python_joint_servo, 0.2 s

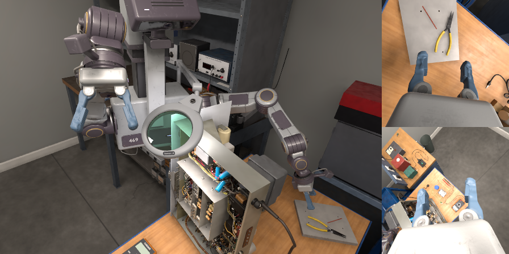R joints 155 -9 -7 32 -7 -79 20, 514 -182 630, 69 -14 -71, -20 -98 0, 72. L joints 126 58 26 82 45 5 -28, 457 518 136, 39 33 -86, 65 -76 0, 65. Torso joints 786. Base. Camera 878 -183 841, -78 33 -53, 36 93 5
right.servo_j([2.697, -0.150, -0.118, 0.565, -0.117, -1.379, 0.357])
right.gripper.move(0.072)
left.servo_j([2.196, 1.019, 0.458, 1.428, 0.791, 0.087, -0.483])
left.gripper.move(0.065)
torso.move(0.786)
base.move(0.000, 0.000, 0.000)

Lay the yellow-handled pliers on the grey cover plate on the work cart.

left.servo_j([2.201, 1.019, 0.458, 1.430, 0.799, 0.083, -0.482])
